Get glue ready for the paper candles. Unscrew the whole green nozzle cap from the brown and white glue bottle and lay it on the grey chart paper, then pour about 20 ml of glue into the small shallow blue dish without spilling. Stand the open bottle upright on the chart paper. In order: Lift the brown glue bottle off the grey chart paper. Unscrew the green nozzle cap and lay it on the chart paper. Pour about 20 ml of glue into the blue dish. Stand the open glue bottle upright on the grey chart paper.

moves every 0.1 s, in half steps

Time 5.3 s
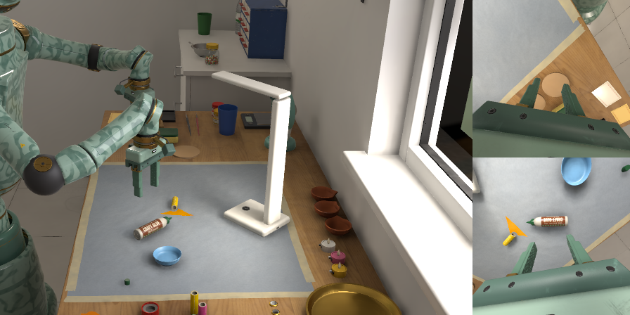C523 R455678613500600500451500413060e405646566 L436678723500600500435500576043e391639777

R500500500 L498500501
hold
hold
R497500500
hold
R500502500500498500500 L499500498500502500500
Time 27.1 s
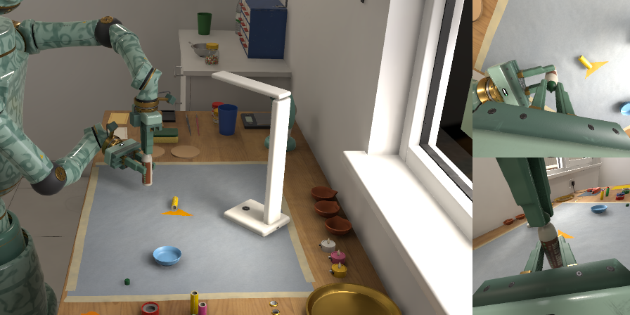C523 R451688664579517441440500420029e387679627 L449675666500600501558500418018e413603726

R499502496500526500500 L497496500500388500500
R499502496501524502500 L497496500500390500500
R497502497501522502500 L497496500500396500500e490462485
R497502497501522502500 L494496499501408502500e476428452
R499500498501514502500 L497490500502440499500
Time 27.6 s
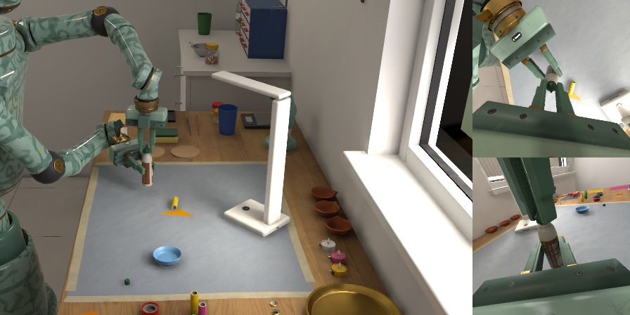C523 R451688663565517426425500434029e384676639 L449674666500600500600500499018e410592721

L500484500502474499500
L500488500500494500500
L501494502
hold
hold
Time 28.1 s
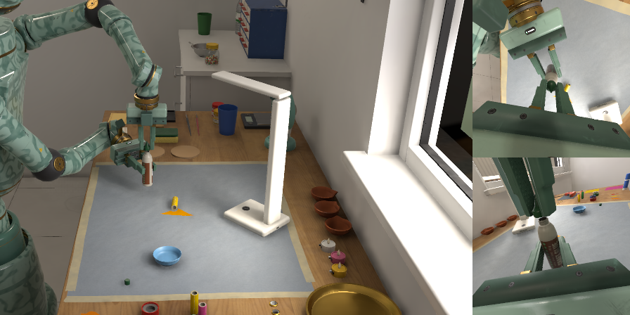C523 R451688663563518425423500436029e384676640 L449672666500600500599500511018e408587717

L497492500
R500500497 L497486500
R500498487501500502500 L500478503500502500500
R503498475503498503500 L499474508500506500500
R508496452507496505500e496520451 L498480523500514500500
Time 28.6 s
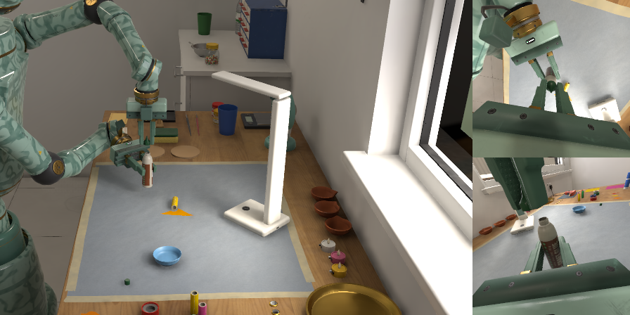C523 R452688660564520426424500435029e384677637 L449668667500600500600500508018e408585719

R511496431508496506500e491528435 L498492535500522500500
R513494412510494510500e491530417 L498504548500528500500
R517494401512494511500e500524402 L497510554501532502500
R518494395512492511500 L497512557501534502500
R516494394513492513500 L497514557501534502500e501506548
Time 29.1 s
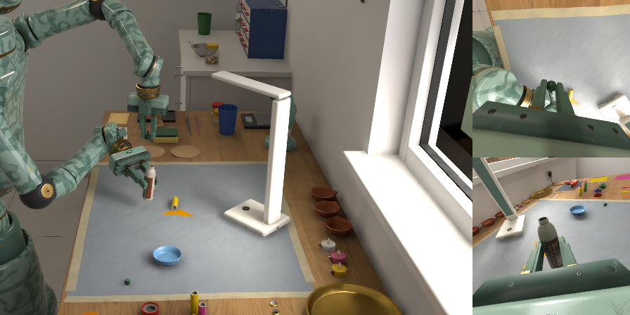C523 R456687636566534433429500430029e383683615 L448670680500600500598500481018e408584731

R516496394514492514500 L498522551500532500500e501510543
R518496395515492516500 L497534541500532500500
R516502396515492519500 L497550528500530500500
R516504396516490520500 L498562520500528500500
R514504398518488522500 L497568513500528500500
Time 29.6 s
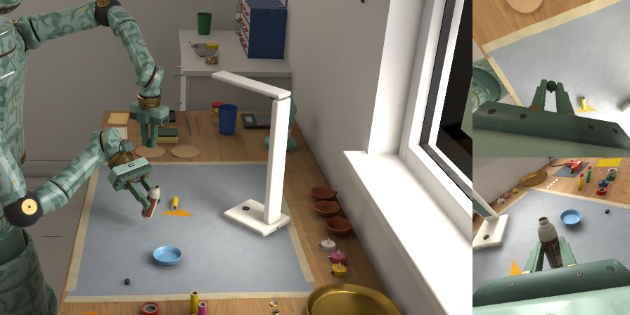C523 R461687609564554445435499424029e383681588 L448682688500600500589500455018e410591739

R514504398519488523500e489460395 L499570511500528500500
R514506401519488523500e490452400 L498570510500526500500e511564514
R512506407520490525500e489450411 L499566508500522500500e510566515
R508508424520492525500 L498558507500516500500e506554508
R503510443520494525500 L499548506500510500500e503536500
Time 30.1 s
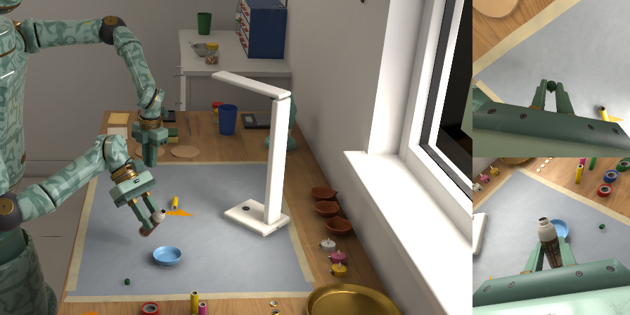C523 R464690586554575462443500418029e380670564 L448699691499600501578501438018e412606742

R496516467520496528500 L498540501
R494516487520498528500 L500534500499502498500
R493516501517498524500e517486496 L497524500
R491514505515500521500 L498514501
R493508504511500517500 L500506500
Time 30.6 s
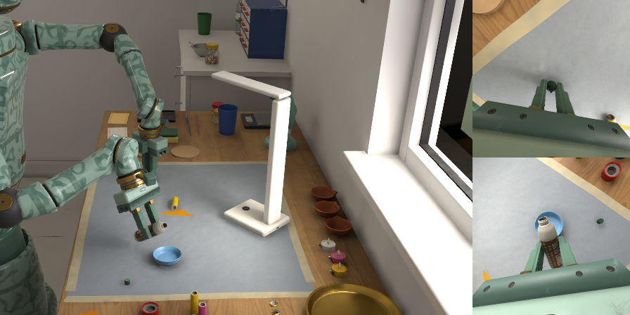C523 R463694583536590476444500417029e383666561 L448706691500600500577500437018e413611741

R494506502506500511500 L500502500
R497502503504500505500
hold
hold
hold
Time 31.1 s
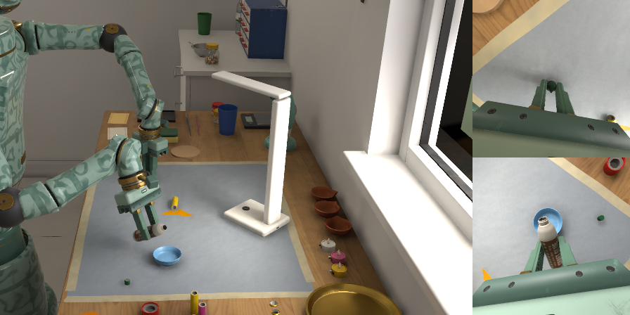C523 R462694584533592478444500417029e384665561 L448706691500600500578500437018e413612741

hold
L497504500
L497510500
L500512500
L500510500
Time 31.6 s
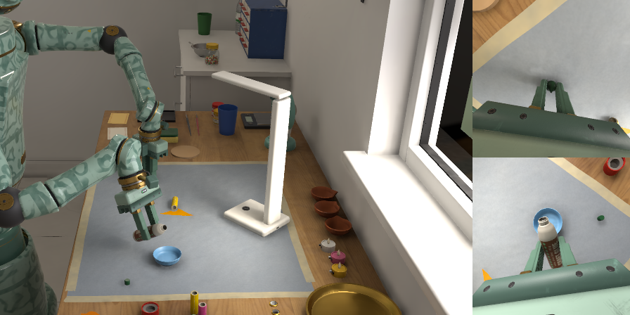C523 R462694584533592478444500417029e384665561 L448708691500600500578500437018e413613740

L498510501
L498510501
L498498501
hold
hold
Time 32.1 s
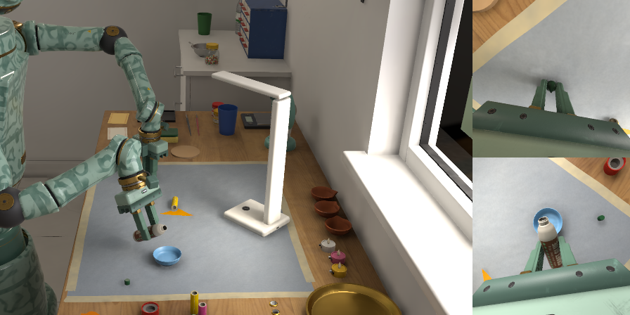C523 R462695584533592478444500417029e384665561 L448708691500600500578500437018e413613740

hold
hold
hold
R498504501505500506500 L499500498500500500532
R497508503509500514500
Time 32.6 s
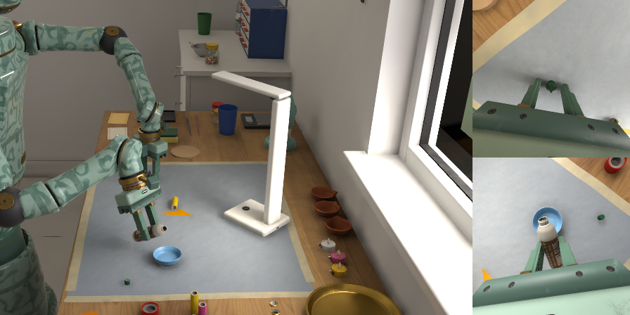C523 R462695584530593480444500417029e384665561 L448708691500600500578500437050e413614740

R495512504514500520500
R495514507517500527500 L500496500
R492514506520500530500 L498486501
R494514505520500530500 L498474501
R495512504521500529500 L498456504
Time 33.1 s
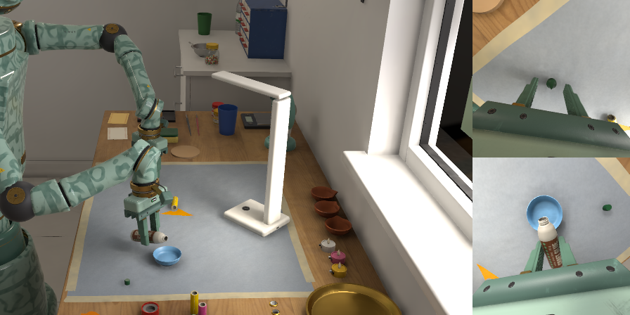C523 R461699585506600495444499417029e390662564 L448705691500600500578500437050e413612741

R495508504521500529500 L494442508
R494504502520500528500 L482432520
R496500501517500524500 L473430533
R498496501514500520500 L460438549
R498494501511500517500 L452448558
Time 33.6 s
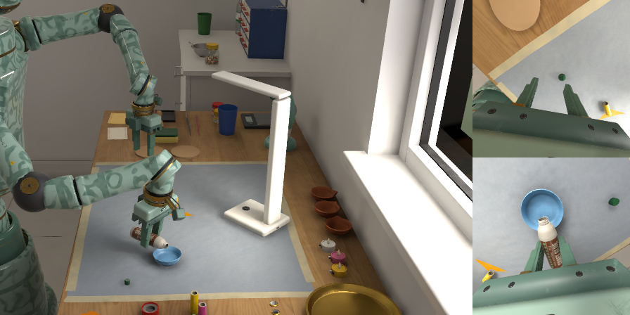C523 R460700585484598511444500417029e398657566 L441688699501600500577500437050e409599751

R498492501510500515500 L450458559
R500490500510500515500 L455466552
R500490500510500515500 L466476541
R500490500509500514500e523472502 L477484526
R499490498509500511500e517474499 L487492513
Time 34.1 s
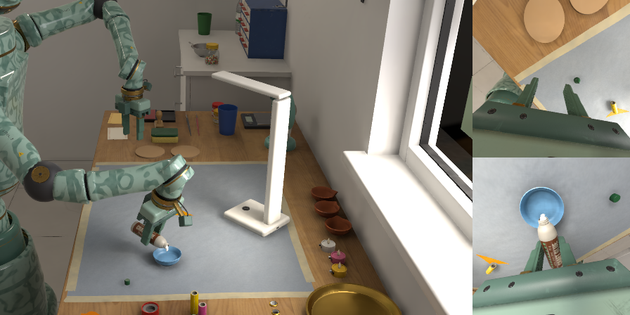C523 R460698586471594519444500417029e404652568 L432681709500600500578500437050e402591763

R500492497506500508500e513480500
hold
hold
hold
hold
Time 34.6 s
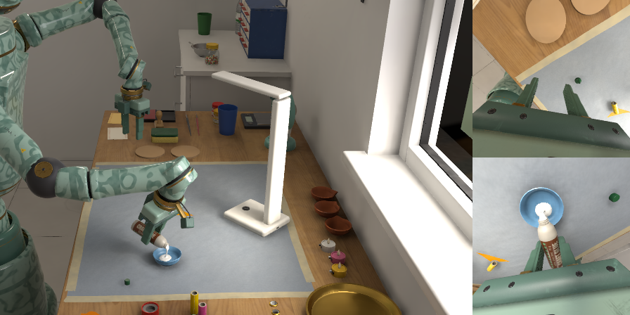C523 R460697585468592521444500417029e405649568 L432681709500600500578500437050e401591764

hold
hold
hold
hold
hold
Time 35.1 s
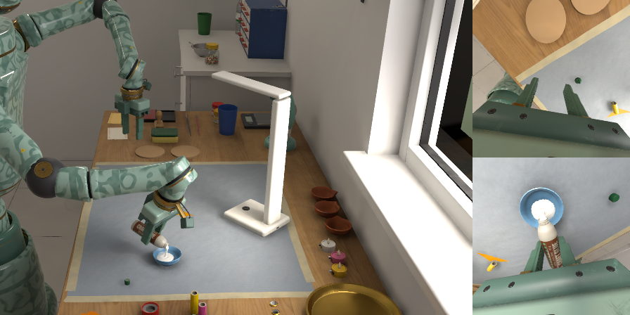C523 R460697585468593521444500417029e405649568 L432681709500600500578500437050e401591764

R498498501
hold
hold
hold
hold
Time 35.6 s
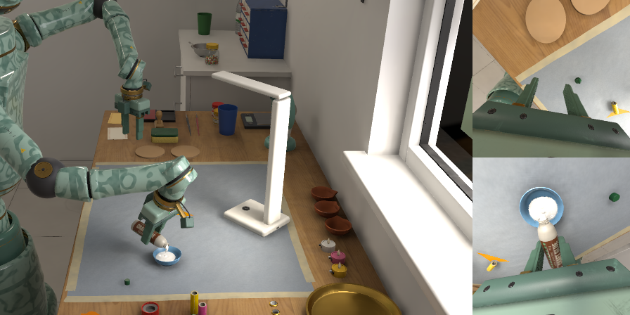C523 R460697585468592521444500417029e405649568 L432681709500600500578500437050e401591764

hold
hold
hold
hold
hold
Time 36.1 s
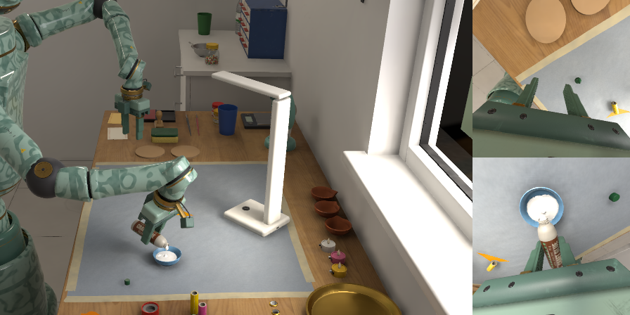C523 R460697585468593521444500417029e405649568 L432681709500600500578500437050e401591764

hold
hold
hold
hold
hold
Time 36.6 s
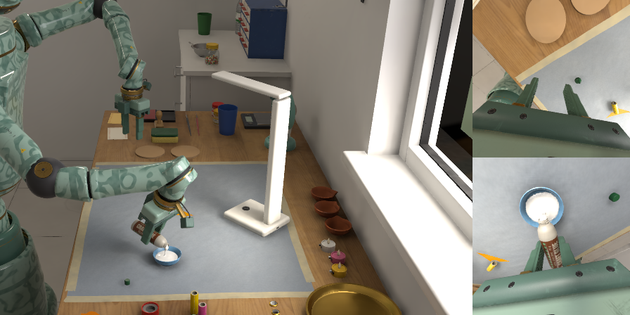C523 R460697585468593521444500417029e405649568 L432681709500600500578500437050e401591764

R499502498496500495500
R499506498491500486500
R497512500487500477500
R498514501482500471500
R500508500479500468500
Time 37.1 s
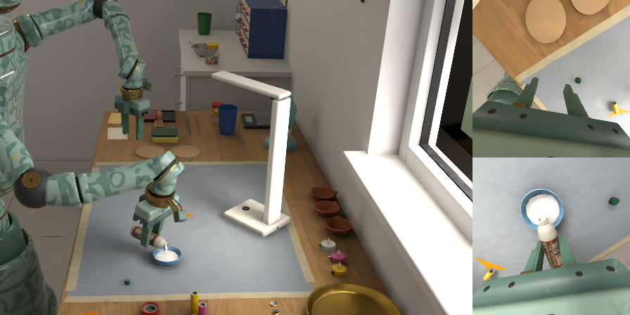C523 R460700585485598510444500417029e399654565 L432681709500600500578500437050e401591764

R500500500479500468500
R502494499479500468500
R503490497477500469500
R505486496477500469500
R505486496480500470500
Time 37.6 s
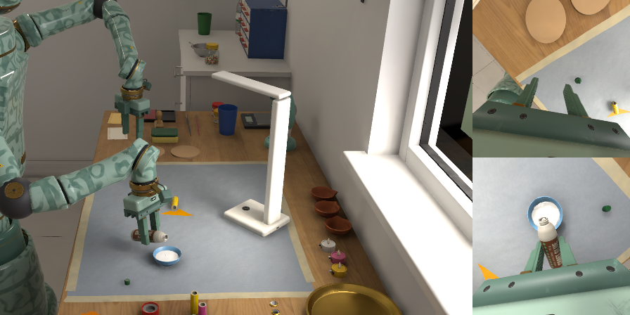C523 R461698585514599491444500417029e390658560 L432682709500600500578500437050e401591764

R503488497484500474500
R500490497488500482500
R500492497
R500496500
R500498500500500500500
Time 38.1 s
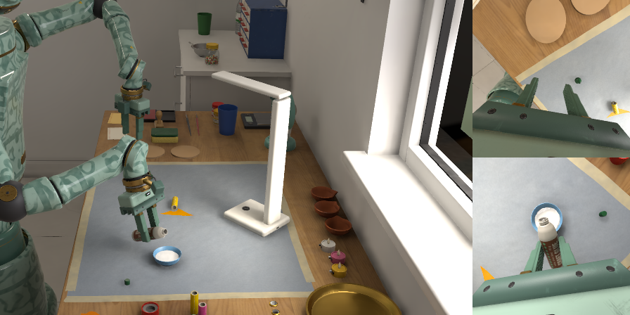C523 R462696584524596484444500417029e387659558 L432681709500600500578500437050e401591764

R498500501
hold
hold
hold
hold
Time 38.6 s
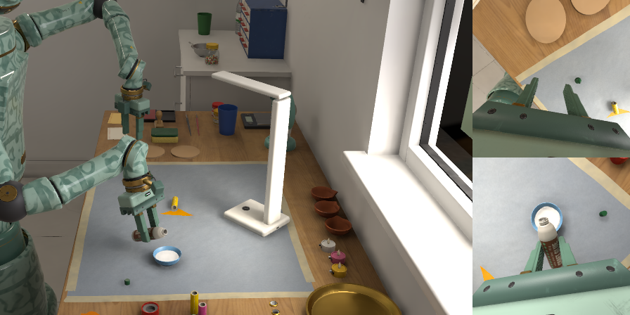C523 R462696584524596484444500417029e387659558 L432681709500600500578500437050e401591764

hold
hold
hold
hold
hold
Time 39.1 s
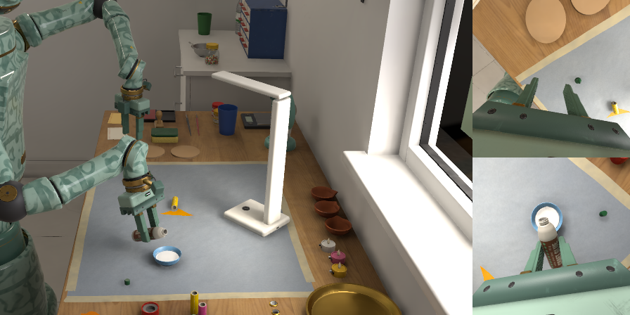C523 R462696584524596484444500417029e387659558 L432681709500600500578500437050e401591764

hold
R500496500496500495500
R502492499495500491500
R503488497490500485500
R506482495486500480500
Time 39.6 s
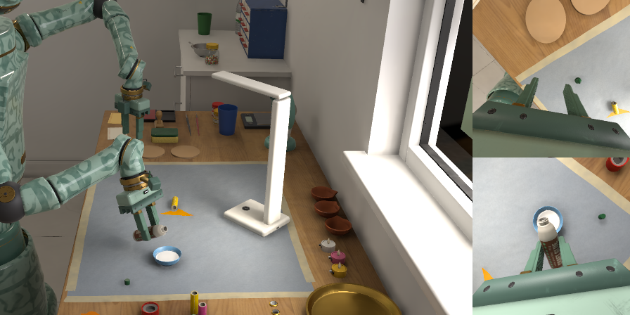C523 R463695584532593479444500417029e386660557 L432681709500600500578500437050e401591764

R506480495481500474500e483510498
R508478494480500470500
R511478494479500468500
R512480495479498468500
R511484501479496468500
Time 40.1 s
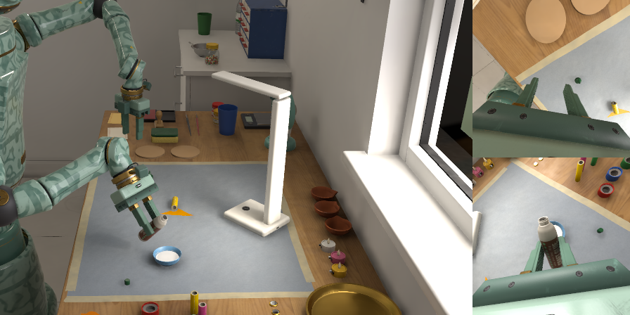C523 R465690582555576464445500417029e381662556 L432682709500600500578500437050e401591764

R512486508482492468500
R511488520486486470500
R513490528489482470500
R514492535490478472500
R512492540490474472500
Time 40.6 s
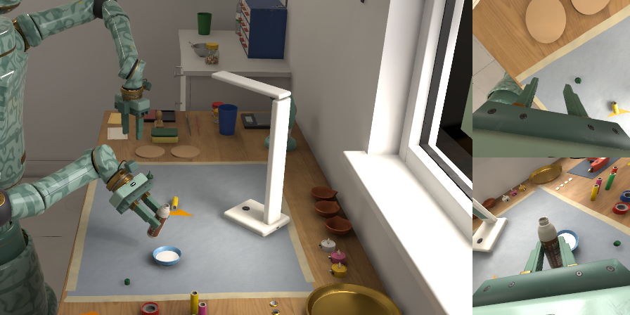C523 R469687589577554466458503409029e378662554 L432681709500600500578500437050e401591764

R511492542490472472500
R511492545490474472500
R511490545491474474500
R510492544491474474500
R509494539491476474500
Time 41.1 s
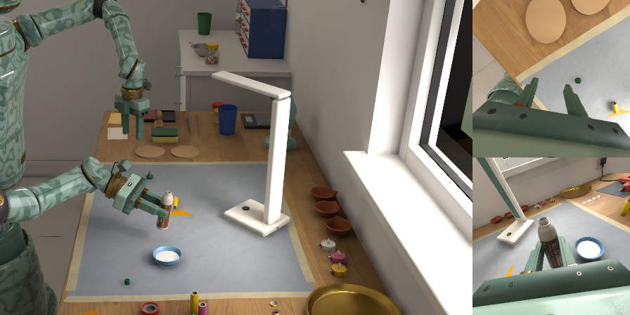C523 R472686600594531483481502402029e376661553 L432681709500600500578500437050e401591764

R508500538493478475500
R504510530493482482500
R502522522495486488500
R502530512498492494500
R501530504
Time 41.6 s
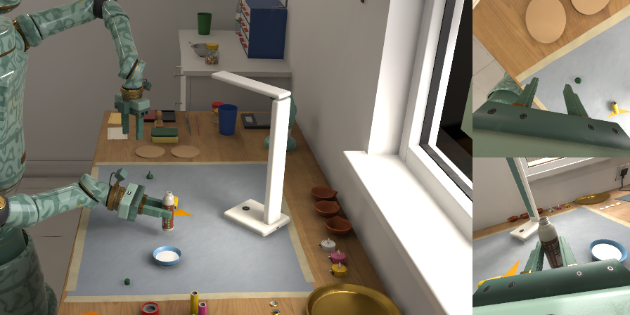C523 R473690606598519494494500400029e375663554 L432681709500600500578500437050e401591764

R498526501
R497518500500500500500
hold
hold
R500498500
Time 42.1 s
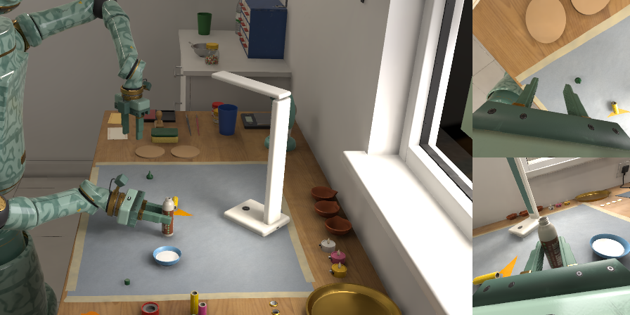C523 R473694606598519494494500400029e375665555 L432681709500600500578500437050e401591764

hold
hold
R500500500
R500504500
R500508500
